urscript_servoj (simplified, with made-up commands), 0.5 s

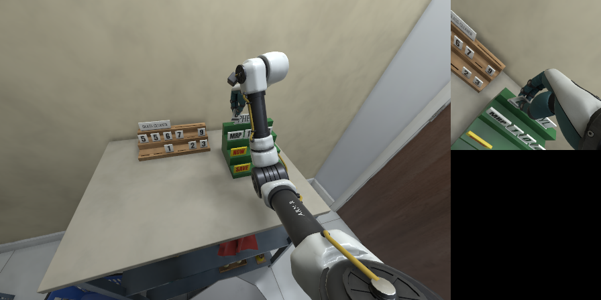R joints 62 23 100 22 -111 4, 590 -363 237, 13 -2 -99, 99 -5 13, 0, tips 15 38 124, 24 53 125, 6 52 125, -10 43 56, -22 42 51. Torso joints 266. Base. Head -28 35. Camera 121 -46 513, 66 -38 -65, -47 -88 5
servoj([1.0904, 0.4098, 1.7400, 0.3836, -1.9388, 0.0781])
rq_move(255)
set_thumb([0.015, 0.038, 0.124])
set_index([0.024, 0.053, 0.125])
set_middle([0.006, 0.052, 0.125])
set_ring([-0.010, 0.043, 0.056])
set_little([-0.022, 0.042, 0.051])
set_torso([0.266])
set_base([0.000, 0.000, 0.0000])
set_head([-0.4921, 0.6148])

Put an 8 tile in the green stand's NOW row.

servoj([0.6937, 0.8043, 2.0326, 0.6017, -1.8660, 0.3227])
set_thumb([0.016, 0.052, 0.118])
set_index([0.022, 0.047, 0.122])
set_middle([0.006, 0.044, 0.121])
set_little([-0.021, 0.041, 0.051])
set_base([0.000, 0.000, 0.0003])
